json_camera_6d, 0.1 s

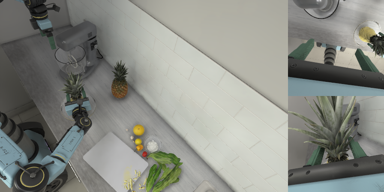R -351 -23 965, -35 -76 55, 94 -25 25, 63. L -469 -273 922, -12 62 78, 62 65 -43, 110. Camera 1763, 12 -62 -78
{"right": {"position": [-0.351, -0.023, 0.965], "rotation": [0.055, -0.598, -0.800, 0.936, -0.249, 0.250], "gripper": 0.063}, "left": {"position": [-0.469, -0.273, 0.922], "rotation": [0.773, -0.433, 0.463, 0.623, 0.654, -0.430], "gripper": 0.110}}

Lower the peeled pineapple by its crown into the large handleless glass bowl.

{"right": {"position": [-0.352, -0.026, 0.962], "rotation": [0.052, -0.597, -0.801, 0.935, -0.252, 0.248], "gripper": 0.059}, "left": {"position": [-0.470, -0.274, 0.921], "rotation": [0.774, -0.433, 0.462, 0.623, 0.653, -0.430], "gripper": 0.110}}
